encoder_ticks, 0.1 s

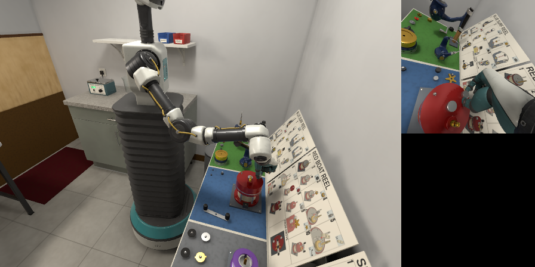R joints 38 27 64 54 -87 -61, 558 -366 136, -1 0 -100, 61 79 0, 6, tips 14 32 124, 15 62 125, 6 44 73, -10 40 64, -21 39 58. Torso joints 425. Base. Camera 334 -1015 712, -6 86 -51, 100 8 2
2478,2351,2779,2662,1064,1355,6,14,32,124,15,62,125,6,44,73,-10,40,64,-21,39,58,425,0,0,2048

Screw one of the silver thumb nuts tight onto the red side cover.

2368,2348,2944,2560,1175,1657,0,17,50,118,17,48,120,6,44,70,-10,40,62,-20,39,56,425,0,0,2048
